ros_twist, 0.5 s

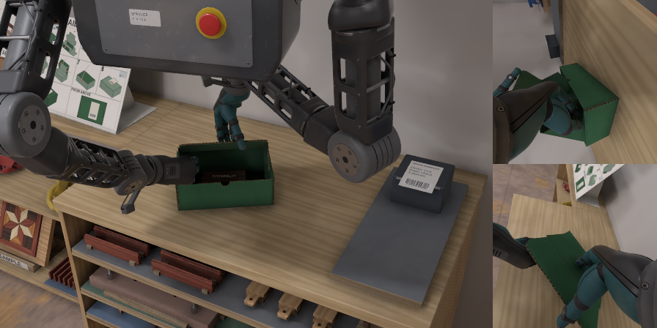R 249 26 178, -29 -25 -93, 70 61 -38, 96, tips 15 -12 123, 21 105 124, 4 106 125, -13 107 122. L 225 150 93, 83 31 -46, -31 95 7, 3, tips 15 -38 124, 20 -56 125, 4 -56 125, -13 -58 121. Base. Camera -904 -357 897, 81 24 -54, 28 -96 -2

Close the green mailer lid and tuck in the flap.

right_twist: {linear: {x: 0.000, y: 0.000, z: 0.000}, angular: {x: 0.00, y: 0.00, z: 0.00}}
right_gripper: {position: 0.096}
right_thumb: {thumb_x: 0.000, thumb_y: 0.000, thumb_z: 0.000}
right_index: {index_x: 0.000, index_y: 0.000, index_z: 0.000}
right_middle: {middle_x: 0.000, middle_y: 0.000, middle_z: 0.000}
right_ring: {ring_x: 0.000, ring_y: 0.000, ring_z: 0.000}
left_twist: {linear: {x: -0.042, y: -0.017, z: 0.019}, angular: {x: -0.10, y: -0.03, z: 0.14}}
left_gripper: {position: 0.027}
left_thumb: {thumb_x: 0.000, thumb_y: 0.025, thumb_z: 0.001}
left_index: {index_x: -0.001, index_y: -0.020, index_z: 0.000}
left_middle: {middle_x: 0.000, middle_y: -0.021, middle_z: 0.000}
left_ring: {ring_x: 0.000, ring_y: -0.019, ring_z: 0.002}
cmd_vel: {linear: {x: 0.000, y: 0.000}, angular: {z: 0.000}}
